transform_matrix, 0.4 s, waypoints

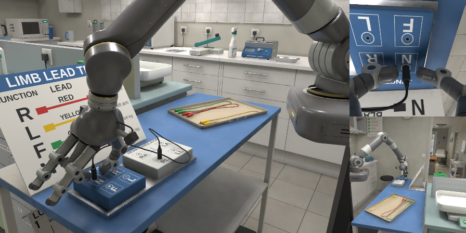R 615 327 58, 19 -1 -98, 39 92 7, 25, tips 0 -25 158, 30 124 157, 0 23 160, -30 125 157. Base. Camera 298 857 409, 22 -92 -33, -97 -24 1
matrix: -0.900 0.394 0.187 0.615 0.400 0.917 -0.008 0.327 -0.174 0.067 -0.982 0.058; gripper: 0.025; thumb: 0.000 -0.025 0.158; index: 0.030 0.124 0.157; middle: 0.000 0.023 0.160; ring: -0.030 0.125 0.157
base: 0.000 0.000 0.000

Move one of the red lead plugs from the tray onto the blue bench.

matrix: -0.900 0.394 0.187 0.613 0.400 0.917 -0.008 0.328 -0.174 0.067 -0.982 0.074; gripper: 0.050; thumb: 0.000 -0.038 0.162; index: 0.030 0.124 0.156; middle: 0.000 0.040 0.168
base: 0.000 0.000 0.001
